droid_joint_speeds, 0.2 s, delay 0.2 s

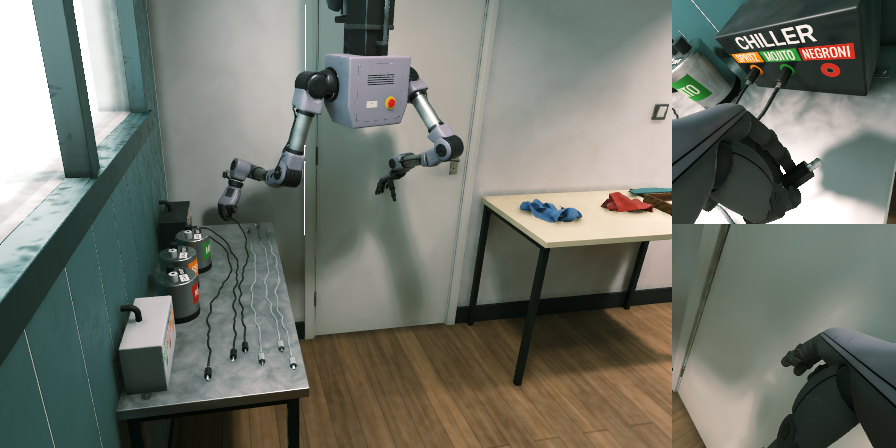R joints -52 8 123 6 -34 0, 182 -286 95, 0 2 -100, 100 7 0, 96, tips 15 -12 123, 26 105 124, 5 106 125, -16 106 122, -40 102 103. L joints -3 16 86 -9 -94 121, 348 461 72, 14 -12 -98, 49 -85 17, 10, tips 15 -33 124, 22 -61 125, 5 -56 125, -12 -42 56, -28 -40 51. Torso joints 610. Base. Camera -1575 1177 878, 77 -51 -38, -55 -84 3

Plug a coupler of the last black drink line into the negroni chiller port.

[0.00, 0.00, 0.00, 0.00, 0.00, 0.00, 0.00, 0.000, 0.000, 0.000, 0.000, 0.000, 0.000, 0.000, 0.000, 0.000, 0.000, 0.000, 0.000, 0.000, 0.000, 0.000, 0.14, 0.13, -0.17, 0.40, -0.14, 0.57, 1.00, 0.000, 0.000, 0.000, 0.000, 0.000, 0.000, 0.000, 0.000, 0.000, 0.000, 0.000, 0.000, 0.000, 0.000, 0.000, 0.000, 0.000, 0.000, 0.00]
